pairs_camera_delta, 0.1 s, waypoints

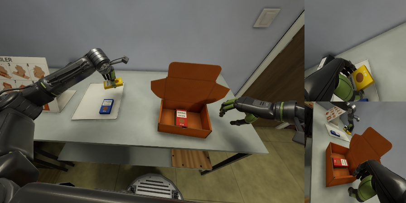R 309 67 445, -16 52 84, -67 -68 29, 32, tips 15 23 124, 21 71 126, 4 70 125, -12 71 121, -27 73 109. L -225 -114 642, 0 66 75, 30 72 -63, 54, tips 15 -13 124, 21 -81 125, 4 -81 125, -13 -81 122, -27 -77 109. Base. Head 6 49. Camera 1349, 0 -66 -75

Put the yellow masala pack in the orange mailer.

R: position x=+0 y=+0 z=+0 rotation rx=+0.0 ry=-0.3 rz=-0.3 grip=+1 thumb thumb_x=-1 thumb_y=+0 thumb_z=+0 index index_x=+0 index_y=+0 index_z=+0 middle middle_x=+1 middle_y=+0 middle_z=+0 ring ring_x=+0 ring_y=+0 ring_z=+0 little little_x=+0 little_y=+0 little_z=-1 | L: position x=+20 y=+8 z=-21 rotation rx=-0.3 ry=+10.2 rz=+11.7 grip=-14 thumb thumb_x=+0 thumb_y=-9 thumb_z=-1 index index_x=+0 index_y=+4 index_z=-1 middle middle_x=+0 middle_y=+3 middle_z=-1 ring ring_x=+0 ring_y=+2 ring_z=+0 little little_x=+0 little_y=-1 little_z=+0 | base forward=+0 left=+0 turn_left=+0.0
